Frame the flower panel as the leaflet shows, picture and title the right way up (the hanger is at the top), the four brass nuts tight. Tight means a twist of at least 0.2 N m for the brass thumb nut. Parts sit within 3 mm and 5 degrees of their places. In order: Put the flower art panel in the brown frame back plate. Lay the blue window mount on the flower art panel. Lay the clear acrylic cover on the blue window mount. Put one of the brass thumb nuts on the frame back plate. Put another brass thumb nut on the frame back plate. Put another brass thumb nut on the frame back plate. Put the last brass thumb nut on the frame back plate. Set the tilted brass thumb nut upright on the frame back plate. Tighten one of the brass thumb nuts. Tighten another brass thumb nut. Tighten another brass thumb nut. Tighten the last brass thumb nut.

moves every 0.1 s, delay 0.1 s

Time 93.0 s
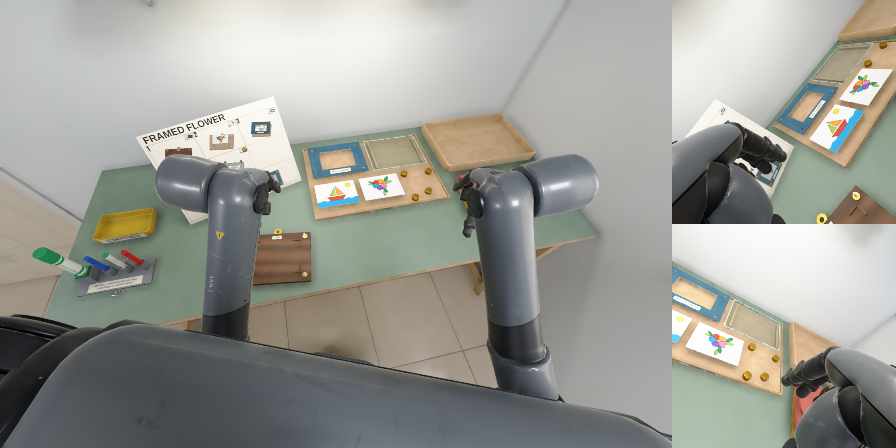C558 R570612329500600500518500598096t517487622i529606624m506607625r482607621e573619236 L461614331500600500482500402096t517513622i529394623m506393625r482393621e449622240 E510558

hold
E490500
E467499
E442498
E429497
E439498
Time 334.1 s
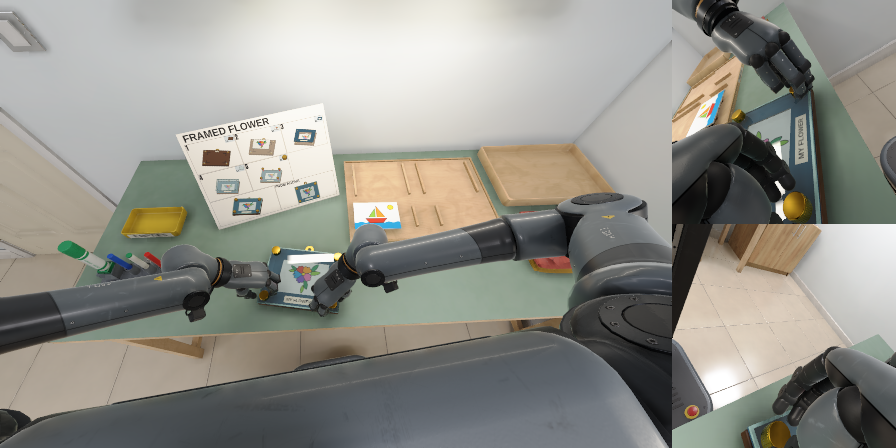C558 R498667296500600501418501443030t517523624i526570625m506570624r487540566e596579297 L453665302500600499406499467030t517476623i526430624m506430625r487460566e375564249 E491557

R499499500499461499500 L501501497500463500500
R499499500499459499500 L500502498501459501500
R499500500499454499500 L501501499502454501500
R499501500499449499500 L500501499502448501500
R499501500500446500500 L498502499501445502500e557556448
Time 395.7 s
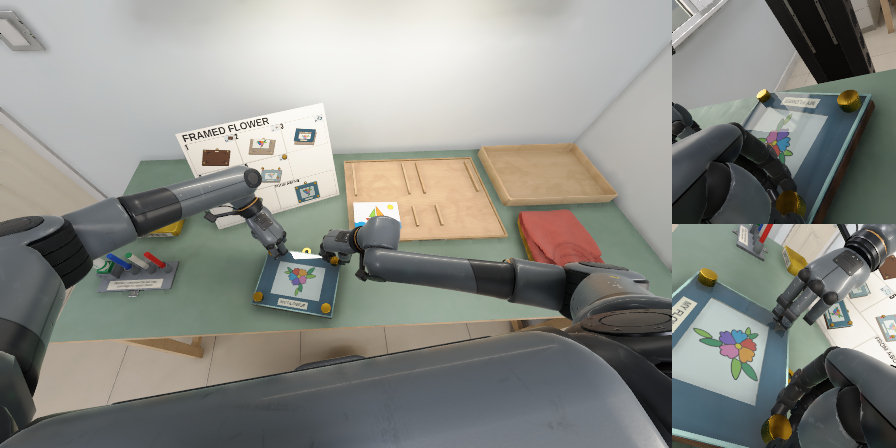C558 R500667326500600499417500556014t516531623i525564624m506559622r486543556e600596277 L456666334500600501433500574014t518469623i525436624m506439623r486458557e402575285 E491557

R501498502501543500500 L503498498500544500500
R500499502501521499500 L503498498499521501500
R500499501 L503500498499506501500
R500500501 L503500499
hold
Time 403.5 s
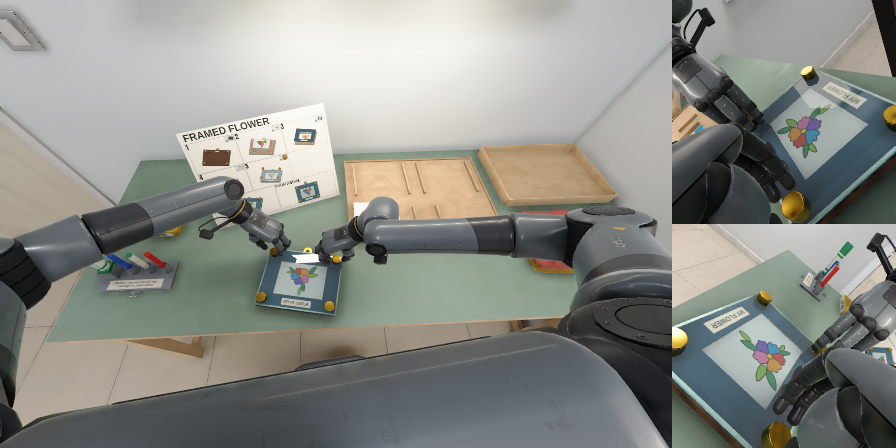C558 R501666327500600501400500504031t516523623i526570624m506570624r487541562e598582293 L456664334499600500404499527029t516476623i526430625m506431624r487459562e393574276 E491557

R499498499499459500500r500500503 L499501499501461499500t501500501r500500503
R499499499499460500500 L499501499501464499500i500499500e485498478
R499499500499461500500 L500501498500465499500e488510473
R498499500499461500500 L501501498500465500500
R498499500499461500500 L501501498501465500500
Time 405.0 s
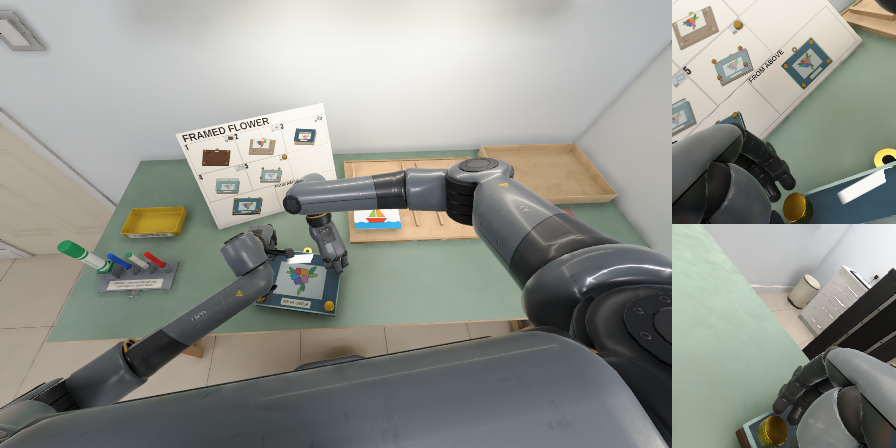C558 R500666327499600500540500408030t516524623i526570624m506570625r487540566e556578314 L455664334501600500515500401030t517476624i526430625m506430624r487460566e400608238 E491557

L501500500
R501500500500501500500t500504500i500497500m500496500 L502501501500501500500t500495500i500505500m500503500
R503501501500504500500t500509500i499491500m500490500 L503503502500504500500t500490500i499510500m500509500
R504502501500508499500t500502500i500498500m500499499e505498500 L504504502500508500500t500497500i500502500m500501500
R502502500500514499500t501510498i500496499m500496498r500500499e507499500 L503502501500513500500t501489497i500503499m500503499r500500499
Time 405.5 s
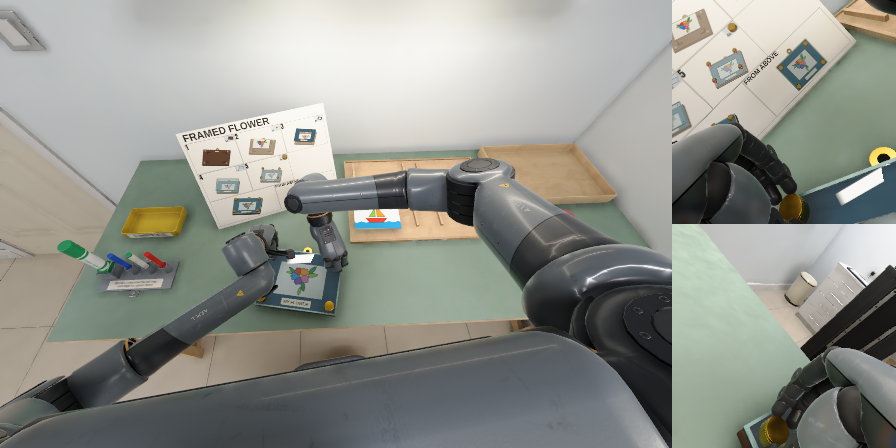C558 R501666328500600500536500407020t516528624i525565625m506564625r487540566e557578314 L456665334500600500510500401021t517473624i525436625m506435625r487460566e401608239 E491557

R501501500499522500500t503521493i499492497m500493496r500500497 L501501501500522500500t503477492i499507496m500506496r500500497
R501501499500537500500t505532487i499486495m500486494 L500500501500538500500t504467486i499514495m500513494
R501500499500547500500i499486495r500500497e537503492 L500499501500549500500t503471488i499514495r500500497
R501499498500547501500t505529488i499484494m500488495r500500497 L500498501500548499500t503472488i499517495m500512496r500500497
R500499498500544501500i499483494r500500497 L499497500500544499500r500500497
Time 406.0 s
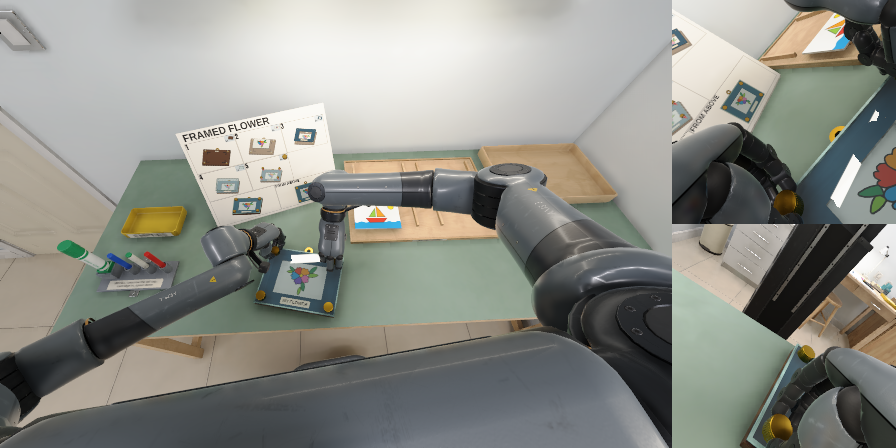C558 R501667328501600501475501403015t516532622i525565624m506562623r487540563e568579312 L457666334499600500449499414015t517468623i525435624m506437623r487460563e389595246 E491557

R500499498499541501500r500500497e535499487 L499497500500539499500t504472488r500500497
R499499499500538501500r500500497 L498497501499534499500m500512495r500500497
R499499498500536500500 L498497501499532500500
R499499498500537500500 L498497501500534500500
R499500499500539500500m500489495r500501498 L500497500500537500500r500499498e513506517
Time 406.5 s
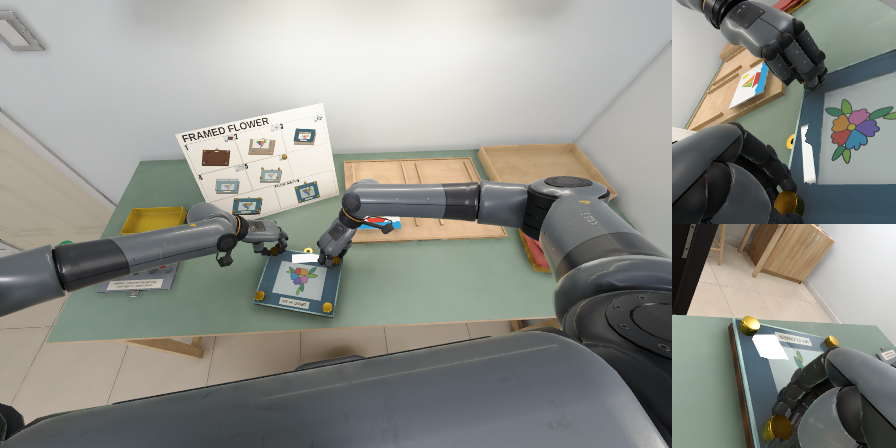C558 R501667327501600500416501445014t515532623i525565624m506561623r487540559e586579304 L456667334499600500406499466015t517468623i525435624m506437623r487460559e384571267 E491557

R500500498500540501500 L501497500500539500500
R499499498501540501500e525515470 L501497499499541500500
R499499499501541501500r500502499 L501497499499543500500r500498499
R499499499501543501500 L502497499499545500500
R498499500501545500500 L502498499499547500500
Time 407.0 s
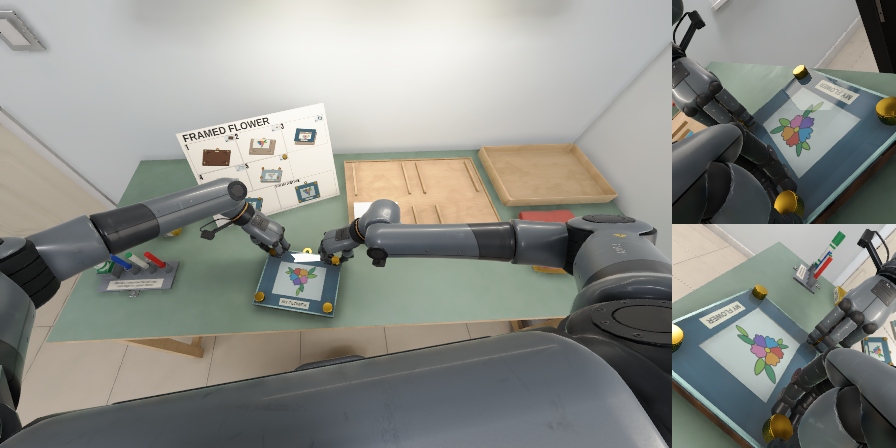C558 R501667327501600500402501518014t515532623i525565624m506561623r487542556e599584291 L456666333500600500409500541015t517468623i525436624m506438623r486458556e394576277 E491557

R498499501501548500500 L502498499500549500500
R499499502501551500500 L501498499500552500500e537498528
R501498502501549500500 L502498500500550500500
R502499502501530500500 L502498500500531501500
R501499502501511500500
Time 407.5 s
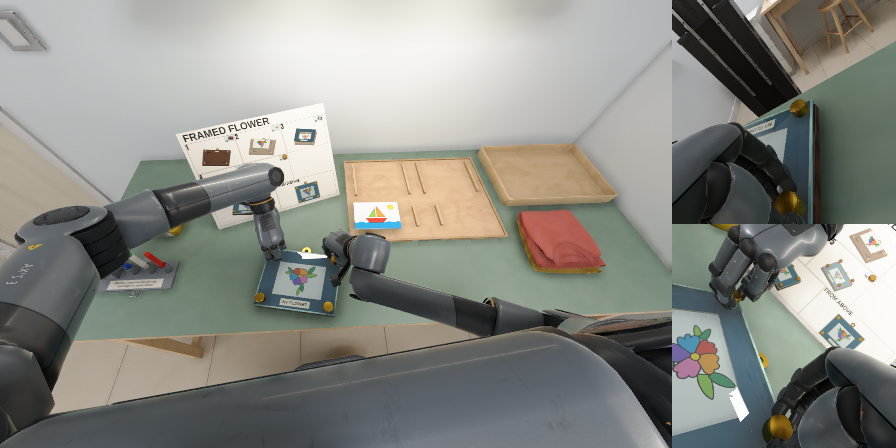C558 R501667326500600499449501586014t515532623i525565624m506561623r486543556e592609262 L456666334501600500473500596014t517468623i525436624m506438623r486457556e412577291 E491557

hold
hold
Lt502478492i499513496m500507497
Rt504521493i499488497m500492497 Lt501486495i499508497m500504498
R500499500501498499500t501506498i500496499m500498499 L501498500500498500500t500496499i500503499m500501499
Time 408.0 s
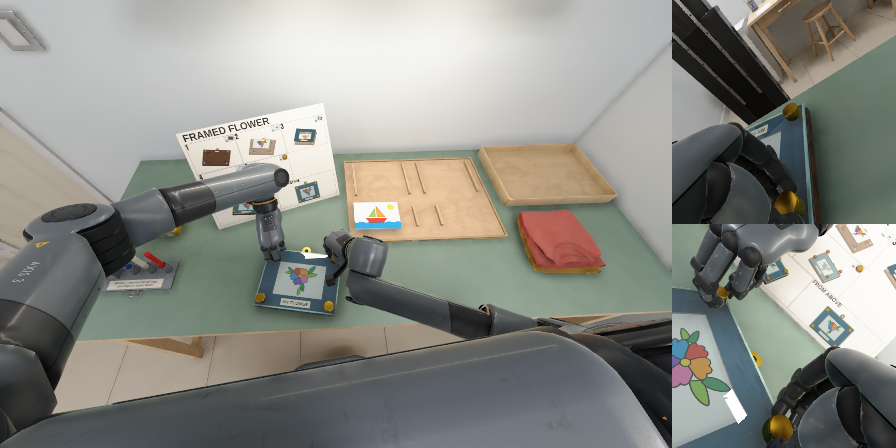C558 R501667327500600500453500588014t515532623i525565624m506561623r486543556e590611259 L456666333500600500477500597015t517468623i525436624m506438623r486457556e414577291 E491557

R500499499500494499500t500499500i500501500m500501500 L501498501500494500500t500501500i500499500m500499500
R500499499500487500500t500499500i500501500m500501500 L500498501500487500500i500499500
R500498499500477500500t500499500i500502500m500502500 L500497500500477500500t500501500i500498500m500499500
R499497498500462500500t500498500i500502500m500502500 L500497500500463500500t500502500i500498500m500499500e474498485
R498498497500452500500t500494500i500504500m500505500r500499502 L500498500500452500500t500506500i500495500m500495500r500501502
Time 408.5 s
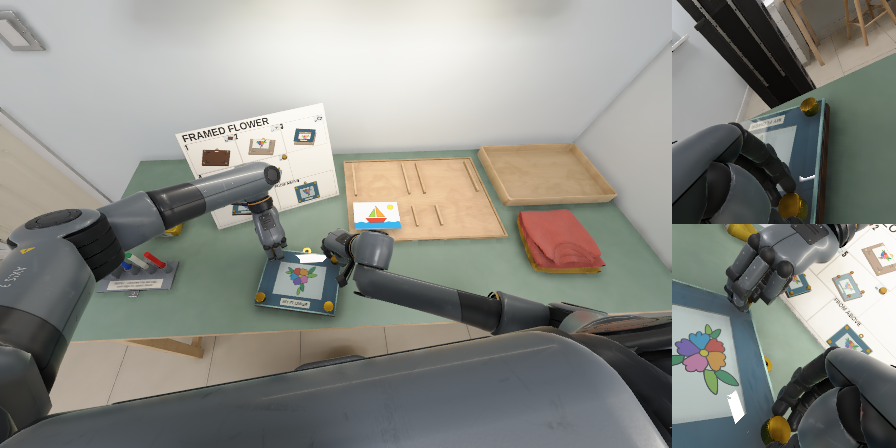C558 R500667326501600500430500572020t515529623i525567624m506564624r486543556e594607264 L456665334499600500451500587020t517471623i525433625m506436624r486457556e410577289 E491557

R500499498499452500500t501494500m500505500r500498506 L499499500500450499500r500502506
R502500499499455500500i500502500m500505500r500497507 L499499500501453499500i500499500m500496501r500503507e466496471
R502500500499457500500t501499500i500499500r500498506e490454551 L499500500501456500500t500501500r500502506
R503500501499458500500t501500501m500501501r500500505 L500500499500457500500r500500505
R502499501499458500500 L500501499500458500500
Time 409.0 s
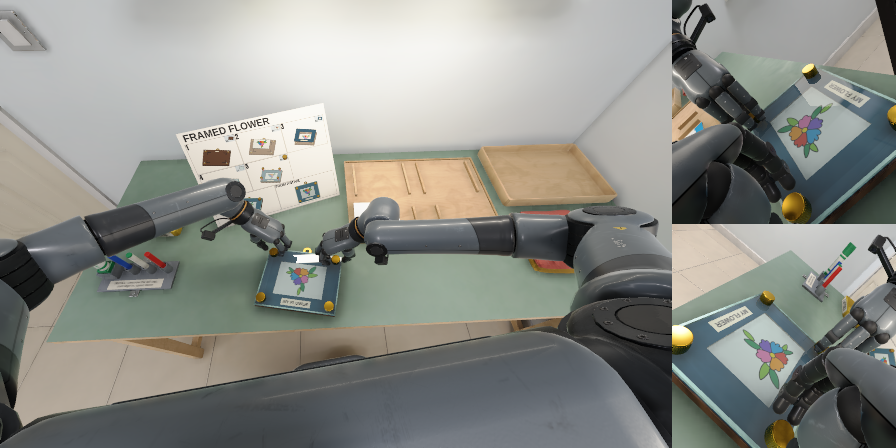C558 R501667327501600501400501495031t516523623i526570624m506571624r487540564e599582293 L456665334499600500402499517030t517477623i526430625m506430625r487460564e393575276 E491557

R500498500498459500500 L499501500501461499500r500500502
R499499499498460500500i500501500r500500501 L500500499501464499500e485499477
R499499500499461500500 L501500499501465499500e489511472
R499499500499461500500 L502501498501465500500
R499500500499461499500 L502501498501465500500
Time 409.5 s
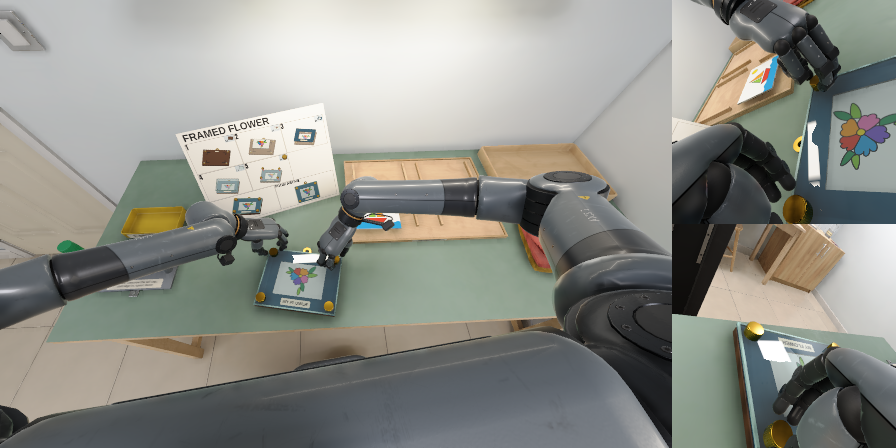C558 R501666327500600501425500434030t517523624i526570624m506571625r487540567e585577306 L456665334499600499411499454030t517477623i526430625m506430625r487460566e384575263 E491557

R500500500500458499500 L502501498501461500500
R500500500500452499500 L501502499501453501500
R499501500500447499500 L500502500501447501500
R499501500500446499500e457497509 L499503500501445501500
R500502500500456499500 L499503500501454502500
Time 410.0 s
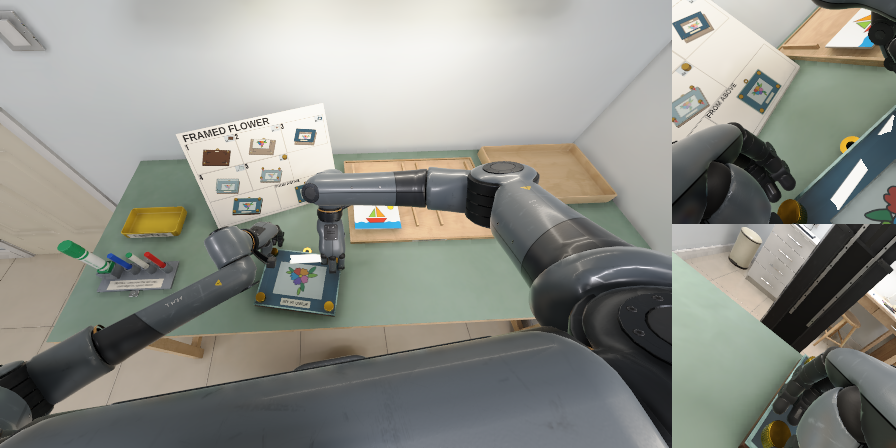C558 R501666328499600500510500401031t517523624i526570624m506571625r487540567e565579313 L457665335501600499483499402030t517477623i526430625m506430625r487460566e392599243 E491557

R500501500500477499500 L500501500501476502500
R500500500500493499500 L500501500501493501500
R500500500
hold
hold
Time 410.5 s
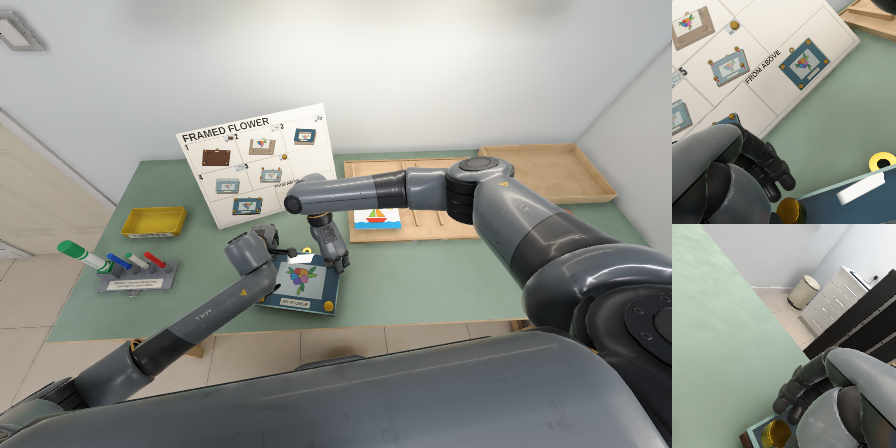C558 R501666328500600500540500408031t517523624i526570624m506571625r487540567e556578314 L456665335500600500515500401030t517477623i526430625m506430625r487460566e402609239 E491557

hold
L500501499
L500502499
hold
L500500500
hold
Rt500503500i500499500m500498500 Lt500499500i500502500m500502500
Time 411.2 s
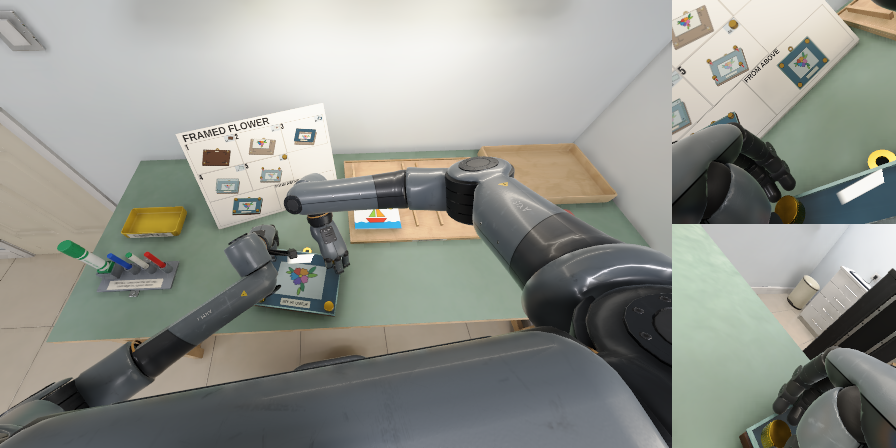C558 R501666328500600500540500408031t517523624i526570624m506571625r487540567e556578314 L456666334500600500515500401030t517477623i526430625m506430625r487460566e403609238 E491557

R500500500500502500500t500508500i499494500m500492500 L499499500500502500500t500493500i499507500m500507500
R499501500500505501500t500511500i499489500m500489500 L498498500500506500500t500489500i499511500m500511500
R499501500500511501500t500502499i500496500m500499499 L498499500500511500500t501494499i500502499m500502499
R500501499500518500500t501510497i500500499m500499498r500500499 L499500501500518500500t502485495i500504498m500504497r500500498
R500501499500532500500t503521492i500495497m500494496r500500497e521501497 L500500501499532500500t503474490i499509496m500507495r500500497
R501501499500545500500t504532487i499489496m500488495 L500499501499546500500t502471488i499513495m500510494
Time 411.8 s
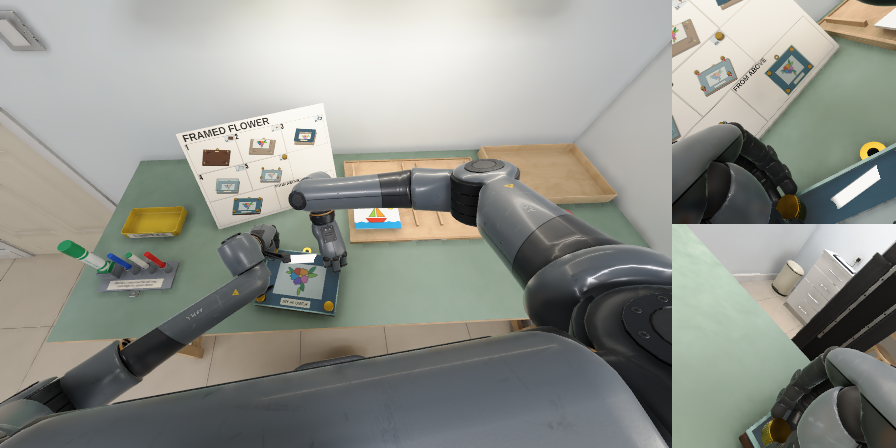C558 R501667328500600500524501403020t516528624i525565624m506564624r487540566e559579314 L456666334500600500498500400019t518472623i525436624m506437624r487460566e398606239 E491557

R501500499499548500500t504528489i499487496m500489495r500500497 L499498501500549499500t502472489i499516495m500513495r500500497e465449533
R502499499499545500500t504528489i499484495m500486495r500500497 L498497501500545499500m500513495r500500497
R501499499500542501500i499483495r500500497e537498488 L498496501500541499500t502472489
R501499499500540501500t505528488m500487494r500500497 L497496502500537499500m500513494r500500497
R501499499500538500500r500500497 L497497502500534500500
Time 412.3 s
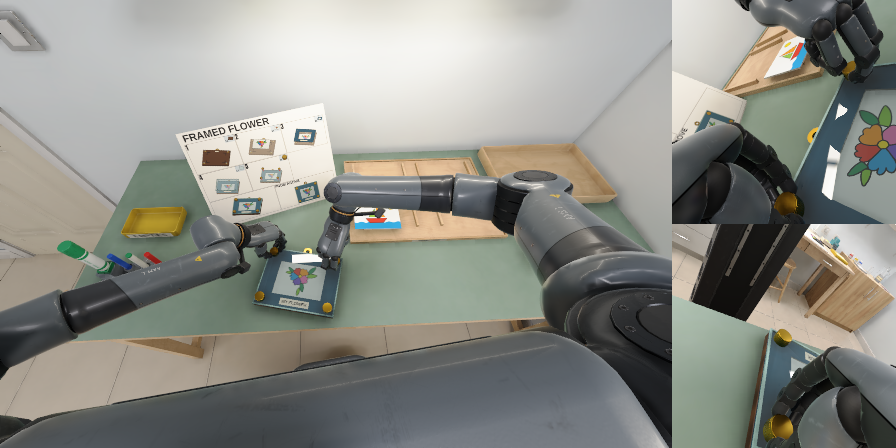C558 R501668327500600500445500417014t515532623i525565624m506562623r487540562e578580308 L456666334499600500424499435015t517469623i525437624m506438623r487460561e384581257 E491557

R501499499500538500500 L497497502500533501500
R501500499500539500500r500501498 L498497502500536501500i499516494r500499498
R501500498500540500500 L499497501500539500500
R500500498500541500500e526510474 L500497501499541500500
R500499498500541500500t506528488r500501499e523524464 L500497501499543500500t502473489m500514493r500499499
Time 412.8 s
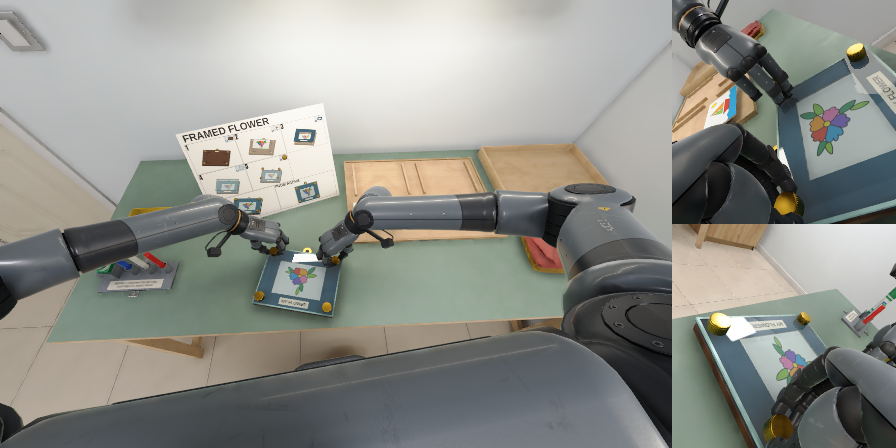C558 R501668327501600500403501475014t515532623i525565624m506562623r487541558e593578300 L456666334499600501400499497015t517468623i525436624m506438624r487459558e388573272 E491557

R500499498501542501500 L501497501499544500500
R499499499501544501500 L501497500500546500500
R499499500501547500500 L500498499500548501500
R499499500501550500500 L500498499500551501500e537500528
R500499501501552500500 L501498500500552501500
